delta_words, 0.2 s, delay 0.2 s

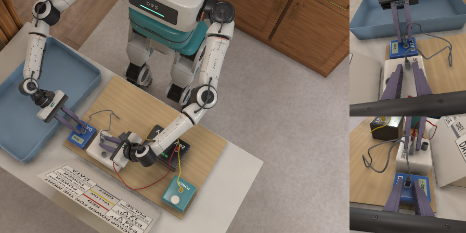R -288 1584 515, 69 59 -42, -52 0 -85, 24. L -179 1557 449, -64 67 38, 52 1 85, 24. Base. Camera 2467, 6 94 34, 100 -6 0

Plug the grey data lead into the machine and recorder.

R left 19 up 22 away 13 tipaway 1 cw 1 L right 18 up 21 near 11 ccw 1 tipright 1
